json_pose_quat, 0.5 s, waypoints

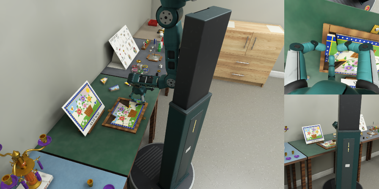R 271 2 36, 0 0 -100, -18 98 0, 32, tips 0 -25 136, 21 12 136, -20 12 136. Base. Camera -512 751 952, 56 -55 -62, -69 -72 2
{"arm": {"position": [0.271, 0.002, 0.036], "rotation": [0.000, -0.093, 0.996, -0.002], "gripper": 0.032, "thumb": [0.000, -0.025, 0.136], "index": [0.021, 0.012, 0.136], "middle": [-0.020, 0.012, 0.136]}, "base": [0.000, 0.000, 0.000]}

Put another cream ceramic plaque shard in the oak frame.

{"arm": {"position": [0.271, 0.003, 0.028], "rotation": [0.004, -0.088, 0.996, 0.006], "gripper": 0.017, "thumb": [0.000, -0.020, 0.133], "index": [0.015, 0.006, 0.132], "middle": [-0.016, 0.008, 0.134]}}
